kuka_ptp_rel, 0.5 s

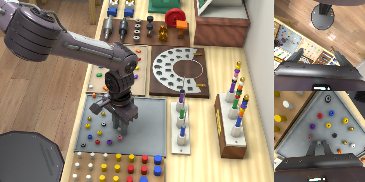R joints 80 74 -119 92 -52 -4 87, 386 -449 13, 0 0 -100, -34 94 0, 25. L joints 155 7 -109 116 -46 53 -150, 305 -52 413, 0 0 -100, 0 100 0, 110. Torso joints 855. Base. Camera 85 -1170 922, 32 65 -69, 90 -43 2

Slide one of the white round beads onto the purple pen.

R: PTP_REL {A1 -0.10, A2 -0.02, A3 -0.06, A4 0.07, A5 0.29, A6 -0.38, A7 0.05}
R: GRIP(10.3)
L: PTP_REL {A1 -0.01, A2 -0.03, A3 -0.03, A4 -0.06, A5 0.00, A6 0.01, A7 -0.04}
